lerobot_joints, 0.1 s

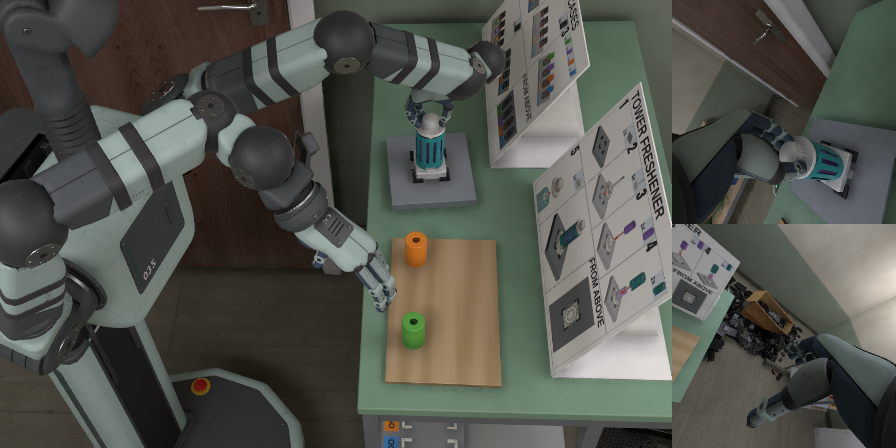R joints 162 7 58 90 69 -34 -6, 472 -58 1289, 0 0 -100, 99 -15 0, 81, tips 13 -10 103, 18 89 104, 3 90 105, -11 90 102. L joints 123 16 -25 72 41 -78 106, 400 503 1011, 0 0 -100, 99 -10 0, 26, tips 13 -18 105, 18 -57 105, 3 -57 105, -11 -53 102. Torso joints 764. Base. Camera 733 -627 2165, -28 57 -78, 93 36 -7
{"right_j1.pos": 162.4, "right_j2.pos": 7.2, "right_j3.pos": 57.8, "right_j4.pos": 89.9, "right_j5.pos": 69.2, "right_j6.pos": -34.1, "right_j7.pos": -5.6, "right_grip.pos": 100, "right_thumb_x.pos": 12.5, "right_thumb_y.pos": -10.4, "right_thumb_z.pos": 103.3, "right_index_x.pos": 17.8, "right_index_y.pos": 89.0, "right_index_z.pos": 104.3, "right_middle_x.pos": 3.3, "right_middle_y.pos": 89.6, "right_middle_z.pos": 105.3, "right_ring_x.pos": -10.5, "right_ring_y.pos": 89.9, "right_ring_z.pos": 102.2, "left_j1.pos": 123.2, "left_j2.pos": 15.5, "left_j3.pos": -25.0, "left_j4.pos": 72.3, "left_j5.pos": 41.0, "left_j6.pos": -78.1, "left_j7.pos": 106.1, "left_grip.pos": 33, "left_thumb_x.pos": 13.2, "left_thumb_y.pos": -17.9, "left_thumb_z.pos": 104.7, "left_index_x.pos": 17.5, "left_index_y.pos": -56.7, "left_index_z.pos": 105.3, "left_middle_x.pos": 3.3, "left_middle_y.pos": -57.4, "left_middle_z.pos": 105.3, "left_ring_x.pos": -10.8, "left_ring_y.pos": -53.0, "left_ring_z.pos": 102.0, "t1.pos": 764.3, "forward.pos": 0.0, "left.pos": 0.0, "turn_left.pos": 0.0}

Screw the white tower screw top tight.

{"right_j1.pos": 162.5, "right_j2.pos": 7.3, "right_j3.pos": 57.8, "right_j4.pos": 90.0, "right_j5.pos": 69.2, "right_j6.pos": -34.1, "right_j7.pos": -5.6, "right_grip.pos": 100, "right_thumb_x.pos": 12.5, "right_thumb_y.pos": -10.3, "right_thumb_z.pos": 103.3, "right_index_x.pos": 17.8, "right_index_y.pos": 89.0, "right_index_z.pos": 104.3, "right_middle_x.pos": 3.3, "right_middle_y.pos": 89.6, "right_middle_z.pos": 105.3, "right_ring_x.pos": -10.6, "right_ring_y.pos": 89.9, "right_ring_z.pos": 102.2, "left_j1.pos": 126.0, "left_j2.pos": 12.8, "left_j3.pos": -25.1, "left_j4.pos": 78.8, "left_j5.pos": 38.4, "left_j6.pos": -69.3, "left_j7.pos": 100.1, "left_grip.pos": 14, "left_thumb_x.pos": 12.8, "left_thumb_y.pos": -25.5, "left_thumb_z.pos": 102.9, "left_index_x.pos": 17.5, "left_index_y.pos": -54.8, "left_index_z.pos": 104.7, "left_middle_x.pos": 3.4, "left_middle_y.pos": -57.1, "left_middle_z.pos": 104.7, "left_ring_x.pos": -10.8, "left_ring_y.pos": -52.3, "left_ring_z.pos": 102.0, "t1.pos": 764.3, "forward.pos": 0.2, "left.pos": 0.0, "turn_left.pos": 0.0}
